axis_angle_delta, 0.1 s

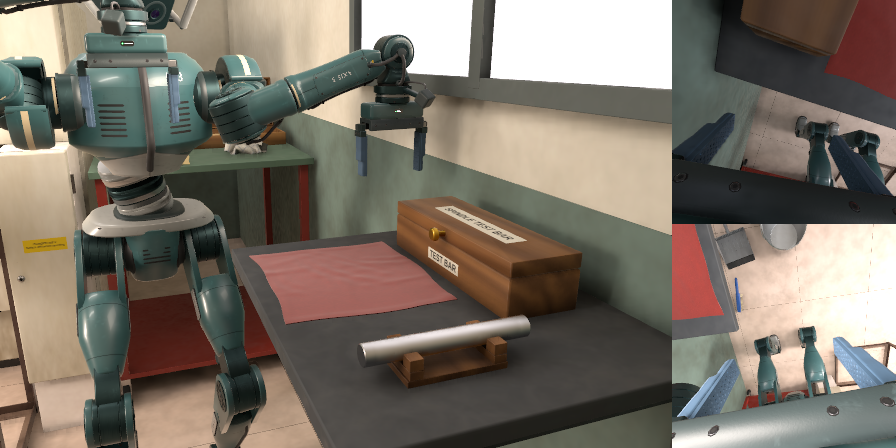R 414 -48 239, 0 0 -100, 0 -100 0, 110. L 408 407 122, 0 0 -100, 0 -100 0, 110. Base. Camera 1337 -122 328, -87 39 -29, 41 91 -1

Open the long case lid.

right position: 0.0 0.0 0.0
left position: 0.0 0.0 0.0
base: 0.6 -1.5 1.3
